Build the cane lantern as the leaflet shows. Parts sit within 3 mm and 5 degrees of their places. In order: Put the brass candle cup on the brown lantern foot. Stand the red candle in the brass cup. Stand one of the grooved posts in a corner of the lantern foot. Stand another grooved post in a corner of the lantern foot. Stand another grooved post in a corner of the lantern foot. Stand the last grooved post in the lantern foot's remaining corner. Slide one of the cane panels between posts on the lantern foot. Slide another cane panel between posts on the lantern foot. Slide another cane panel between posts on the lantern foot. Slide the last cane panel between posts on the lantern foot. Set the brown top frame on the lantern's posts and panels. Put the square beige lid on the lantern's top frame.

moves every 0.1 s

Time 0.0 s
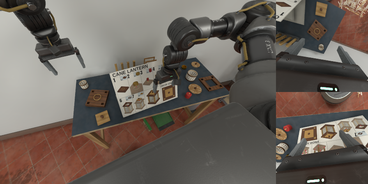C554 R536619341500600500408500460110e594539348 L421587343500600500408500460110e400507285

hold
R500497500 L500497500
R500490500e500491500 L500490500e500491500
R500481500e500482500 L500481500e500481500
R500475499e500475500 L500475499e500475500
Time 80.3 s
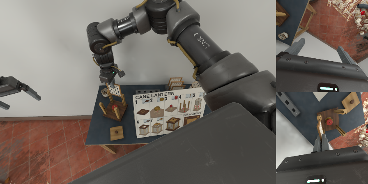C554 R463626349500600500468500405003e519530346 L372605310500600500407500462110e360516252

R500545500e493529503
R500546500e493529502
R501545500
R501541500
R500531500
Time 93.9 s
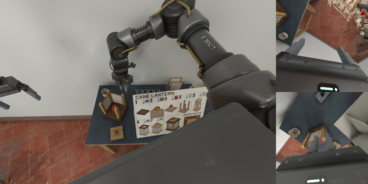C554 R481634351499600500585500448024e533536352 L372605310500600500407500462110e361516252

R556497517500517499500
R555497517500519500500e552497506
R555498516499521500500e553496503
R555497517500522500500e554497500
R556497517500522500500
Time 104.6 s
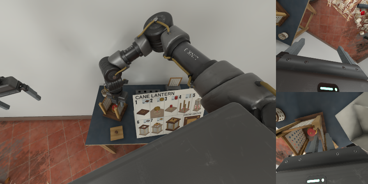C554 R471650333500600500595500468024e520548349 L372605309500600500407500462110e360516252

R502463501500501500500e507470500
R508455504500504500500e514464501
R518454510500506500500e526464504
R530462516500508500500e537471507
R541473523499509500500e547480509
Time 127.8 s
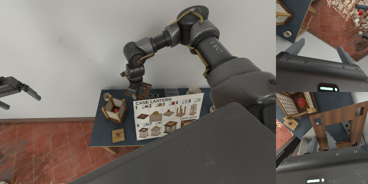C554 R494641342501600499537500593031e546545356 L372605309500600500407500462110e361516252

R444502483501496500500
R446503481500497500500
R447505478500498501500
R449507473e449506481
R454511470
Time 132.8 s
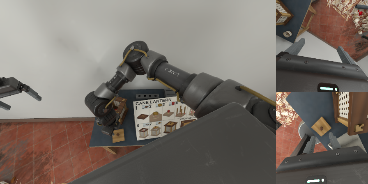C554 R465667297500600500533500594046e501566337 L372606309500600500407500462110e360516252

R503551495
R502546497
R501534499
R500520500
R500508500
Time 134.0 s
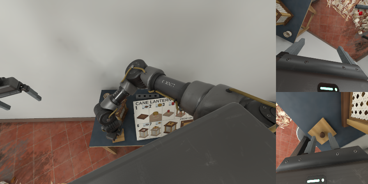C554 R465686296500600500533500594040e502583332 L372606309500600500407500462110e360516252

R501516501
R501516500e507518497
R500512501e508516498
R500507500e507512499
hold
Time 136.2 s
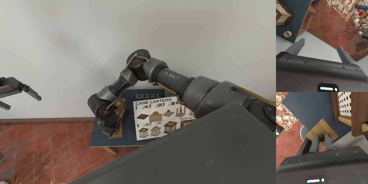C554 R465669298499600500541500591018e503575337 L372606309500600500407500462110e360516252

R490445510500512499500e492444506
R485452516499514499500e496450504
R481460524499514500500e499458504
R477472535500514500500
R478482544500514500500
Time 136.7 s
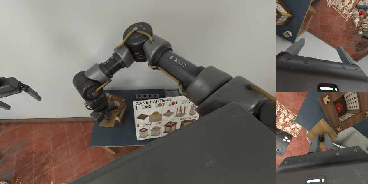C554 R456646310500600500562500578018e502552339 L372606310500600500407500462110e360516252

R488487551500513500500
R500488553500511500500
R511492552501508500500
R516500545501506500500
R514513531500504500500
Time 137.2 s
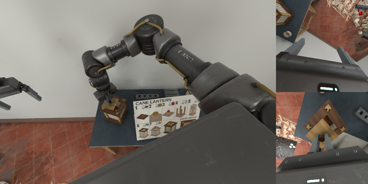C554 R458643334501600500574500567018e510548344 L372606309500600500407500462110e360517252

R508522518500503500500
R502523507
R500518502
hold
R501503499
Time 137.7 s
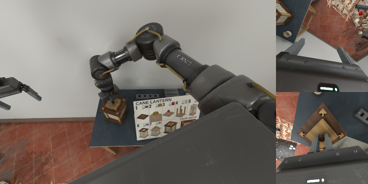C554 R459652337501600500575499566018e512555345 L372606309500600500407500462110e361516252

hold
hold
hold
hold
R500501499
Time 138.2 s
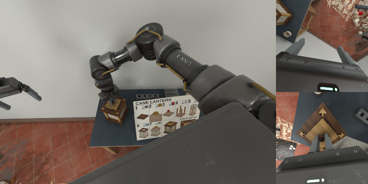C554 R459652337501600500575500566018e512555345 L372606309500600500407500462110e360516252

R500503499
R500504499
R500505500
R500505500
R501505500
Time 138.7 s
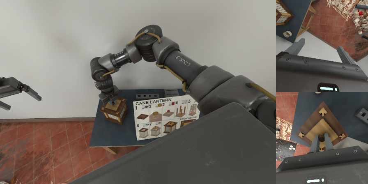C554 R459654337501600500575500566018e512556345 L372606309500600500407500462110e360516252

R500504500
R500503500
hold
hold
R501501500500500500532
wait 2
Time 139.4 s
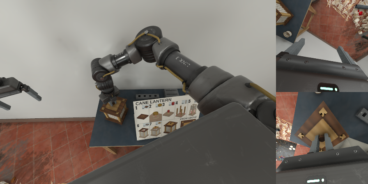C554 R459655337500600500575500566019e512557345 L372606310500600500407500462110e360517252

hold
R500500500
hold
R500498499
R500493500
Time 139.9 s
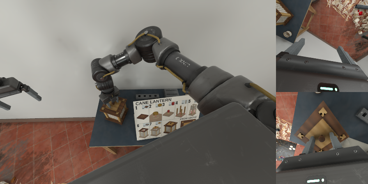C554 R459655337501600500575500566050e512557345 L372606309500600500407500462110e360516252

R500484500
R500472500
R500462500e505470503
R500457500e504466501
R501460500e504469500
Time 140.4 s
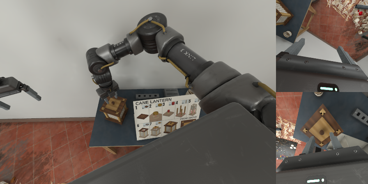C554 R459640337500600500575500566050e513546346 L372605309500600500407500462110e360516252

R500470500e503474499
R501482500e501482498
R500492500
hold
R500500500
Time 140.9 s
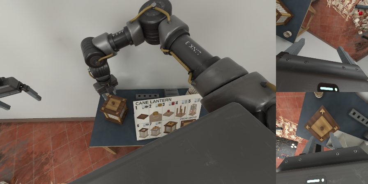C554 R459632337500600500575500566050e514538345 L372606309500600500407500462110e360516252

hold
hold
hold
hold
hold
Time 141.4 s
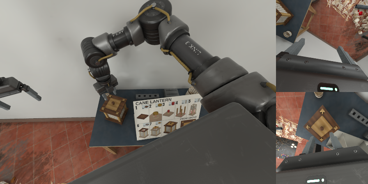C554 R459632337500600500575500566050e514538345 L372606309500600500407500462110e360516252

hold
hold
hold
hold
hold
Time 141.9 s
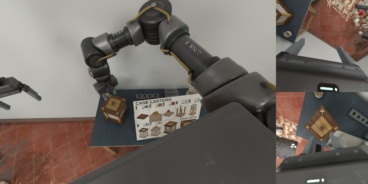C554 R459632337501600500575500566050e514538345 L372606309500600500407500462110e360516252

done
